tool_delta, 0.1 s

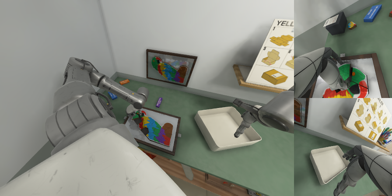R 404 414 227, 0 100 0, 77 0 64, 104, tips 9 -10 133, 25 112 135, 7 113 135, -11 113 131. L -90 680 452, 22 97 4, 96 -23 18, 39, tips 13 -14 134, 16 -88 135, 7 -48 69, -11 -46 62. Base. Head 50 47. Camera 719, 0 73 68, 100 0 0

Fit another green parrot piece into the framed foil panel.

L499513504499500500499t500500500i500503500m500500500r500500500
